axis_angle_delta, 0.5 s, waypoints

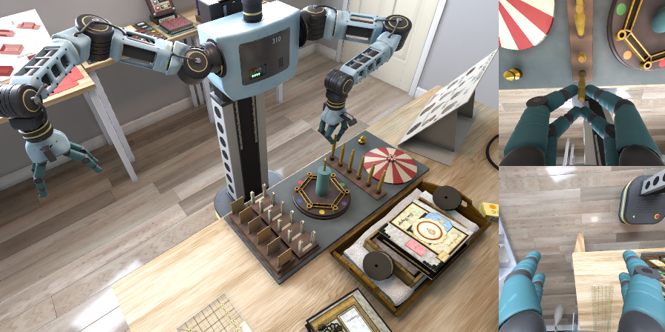R 215 -671 326, 0 0 -100, 0 100 0, 112, tips 19 -66 131, 19 66 131, -19 66 131, -19 -66 131. L 329 122 115, 0 0 -100, 0 -100 0, 7, tips 19 11 131, 19 -12 131, -19 -8 131, -19 4 131. Base. Camera 932 -556 870, -62 34 -71, 54 84 -7

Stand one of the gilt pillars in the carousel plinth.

right position: 0.0 0.0 0.0; rotation: -0.75 -0.66 0.00 0.1
left position: 0.0 -1.4 2.1; rotation: -0.92 -0.36 0.15 0.1; gripper: 0.0; thumb: 0.0 -0.6 -0.2; index: 0.0 0.9 -0.4; middle: 0.0 0.8 -0.3; ring: 0.0 -0.8 -0.4
base: 0.0 0.0 0.0
